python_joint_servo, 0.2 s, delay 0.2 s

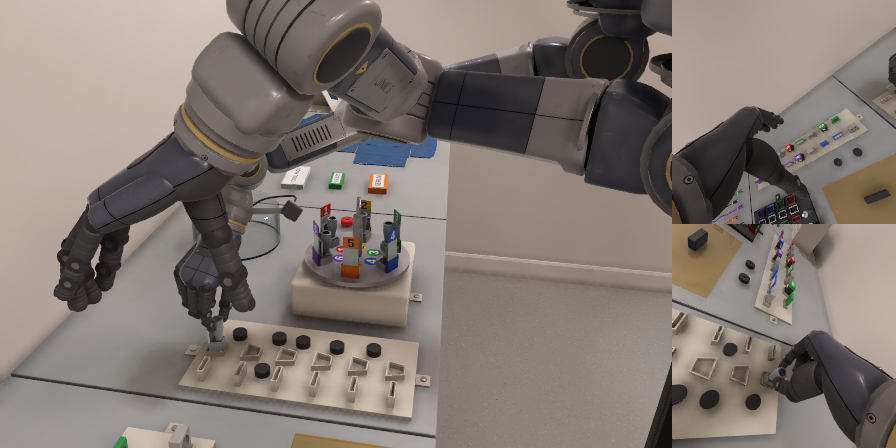R joints 12 70 -93 42 110 -48 -57, 613 -8 69, 0 0 -100, 30 95 0, 4, tips 15 33 124, 16 60 125, 6 44 73, -10 40 64, -21 39 58. L joints -22 91 67 101 -58 -102 -69, 497 344 359, 0 0 -100, -100 0 0, 96, tips 15 12 123, 21 -106 124, 4 -106 125, -13 -107 122, -28 -104 102. Torso joints 697. Base. Camera 302 710 612, 16 -88 -44, -98 -18 1
right.servo_j([0.213, 1.229, -1.615, 0.724, 1.927, -0.846, -1.001])
right.gripper.move(0.004)
right.move_thumb(0.015, 0.033, 0.124)
right.move_index(0.016, 0.060, 0.125)
right.move_middle(0.006, 0.044, 0.073)
right.move_ring(-0.010, 0.040, 0.064)
right.move_little(-0.021, 0.039, 0.058)
left.servo_j([-0.380, 1.584, 1.165, 1.758, -1.012, -1.785, -1.197])
left.gripper.move(0.096)
left.move_thumb(0.015, 0.012, 0.123)
left.move_index(0.021, -0.106, 0.124)
left.move_middle(0.004, -0.106, 0.125)
left.move_ring(-0.013, -0.107, 0.122)
left.move_little(-0.028, -0.104, 0.102)
torso.move(0.697)
base.move(0.000, 0.000, 0.000)

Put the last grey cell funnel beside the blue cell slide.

right.servo_j([0.185, 1.312, -1.540, 0.601, 2.038, -1.143, -1.330])
right.gripper.move(0.000)
right.move_thumb(0.016, 0.043, 0.121)
right.move_index(0.018, 0.050, 0.122)
right.move_middle(0.006, 0.044, 0.069)
right.move_ring(-0.010, 0.040, 0.061)
right.move_little(-0.020, 0.040, 0.055)
left.servo_j([-0.380, 1.583, 1.166, 1.759, -1.011, -1.784, -1.197])
